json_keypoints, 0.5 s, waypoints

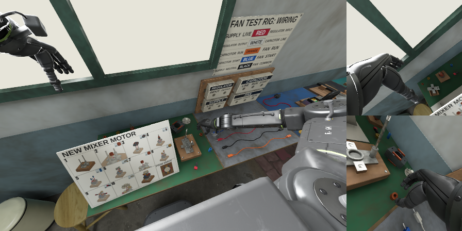R 463 -324 851, 4 2 -100, 89 45 5, 32, tips 13 17 104, 20 62 105, 5 61 105, -8 33 56, -18 33 50. L 500 177 1287, 0 0 -100, -100 0 0, 81, tips 13 10 103, 18 -89 104, 3 -90 105, -11 -90 102, -24 -88 86. Base. Camera 129 -25 1460, 63 -20 -75, -31 -95 0
{"right": {"points": [457.3, -327.0, 970.6, 439.3, -335.8, 849.5, 485.8, -312.5, 852.1], "thumb": [13.1, 16.8, 104.4], "index": [19.6, 61.8, 105.2], "middle": [5.2, 61.2, 105.3], "ring": [-8.3, 33.5, 55.6], "little": [-17.6, 32.8, 50.2]}, "left": {"points": [500.4, 176.6, 1406.8, 449.7, 176.7, 1286.9, 550.3, 176.8, 1286.6], "thumb": [12.6, 10.3, 103.3], "index": [17.7, -89.0, 104.3], "middle": [3.3, -89.5, 105.2], "ring": [-10.5, -90.1, 102.1], "little": [-23.7, -87.9, 85.7]}, "base": [0.0, 0.0, 0.000]}

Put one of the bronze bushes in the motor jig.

{"right": {"points": [457.4, -327.4, 949.1, 439.5, -335.9, 827.8, 486.3, -312.5, 830.6], "thumb": [12.6, 18.4, 104.4], "index": [19.5, 61.1, 105.6], "middle": [5.2, 59.8, 105.3], "ring": [-7.7, 33.6, 55.3], "little": [-17.7, 32.8, 50.9]}, "left": {"points": [499.4, 176.6, 1407.1, 449.0, 176.7, 1287.2, 549.6, 176.8, 1287.1]}, "base": [-0.1, 0.0, 0.000]}
